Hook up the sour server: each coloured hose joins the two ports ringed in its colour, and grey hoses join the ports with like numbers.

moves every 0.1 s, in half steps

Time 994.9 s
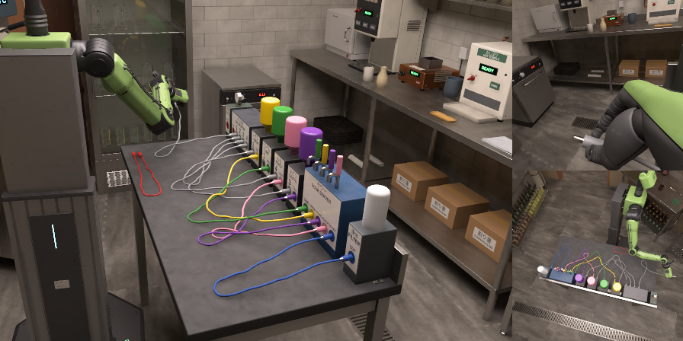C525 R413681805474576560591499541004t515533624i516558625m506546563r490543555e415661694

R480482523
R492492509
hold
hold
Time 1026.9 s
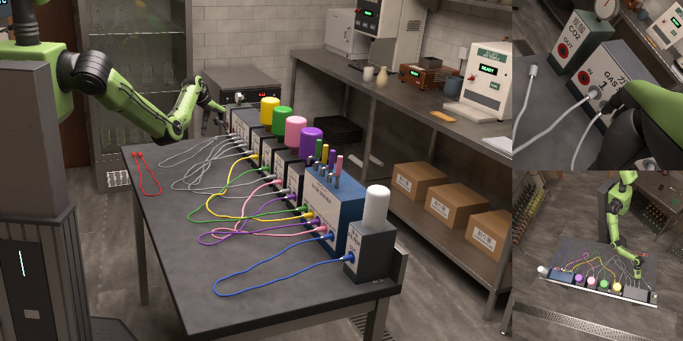C525 R465683730505599490575503566068t515490624i515603624m506543574r490540566e430655649

Rt500513501i500486501
Rt500512500i500487500
Rt500512500i500487500
Rt500513500i500487500
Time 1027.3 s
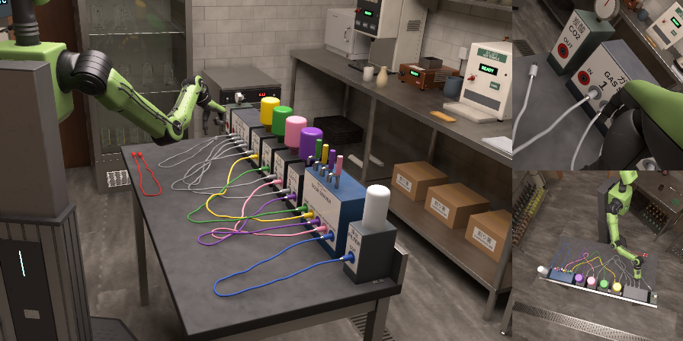C525 R465683730505599490575503566045t515505624i515587625m506543574r490540566e430655649

Rt500512500i500487500
Rt500511500i500489500
Rt500509500i500495500
Rt500498500
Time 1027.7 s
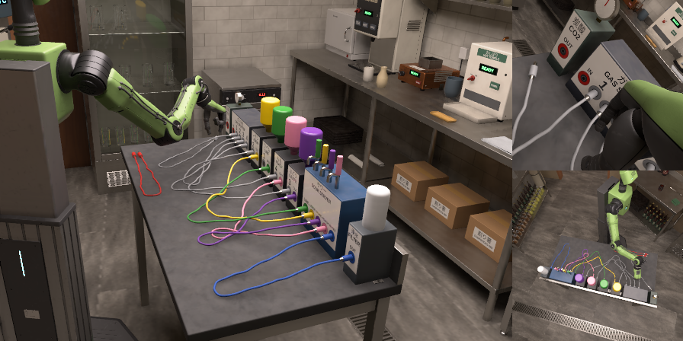C525 R465683730505599490575503566022t515521625i515571625m506543574r490540566e430655649

Rt501502499i501494499m500500499r500500499
Rt500503500i500498500m499500500r500501500
Rt500504500i500498500r500501500
Rt500507499i500495499m500500498r500500498
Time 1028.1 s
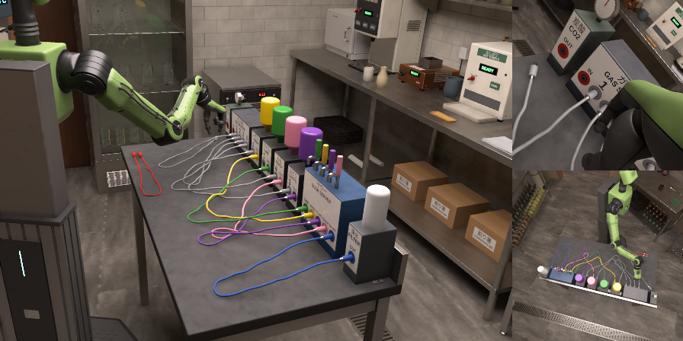C525 R465683730505599490575503566018t515523624i515569625m506543574r490541566e430655649

Rt500501500i500499500m500500501r500499500
Rt500505499i500496499m500500499r500500499
Rt500498501i500503501m500500502r500500501
Rr500500501
hold
